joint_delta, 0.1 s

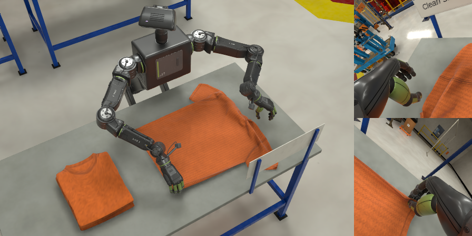R joints 81 48 -96 82 47 -37 53, 651 -268 33, 21 2 -98, 97 9 21, 0, tips 16 44 122, 20 57 126, 4 56 125, -12 51 122, -28 53 109. L joints 80 48 -77 98 -136 101 -83, 555 318 111, 5 1 -100, -58 -81 -4, 43, tips 15 -18 124, 21 -76 125, 4 -76 125, -13 -76 122, -28 -78 110. Torso joints 354. Base. Camera 1496 -744 1721, -56 31 -77, 50 86 -1

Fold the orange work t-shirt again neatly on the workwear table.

R500500500499500500500500t501516493i499487495m500495498r500501500l500501500 L494525507531522533529501t500500500i500500500m500500500r500500500l500501500 B500500500
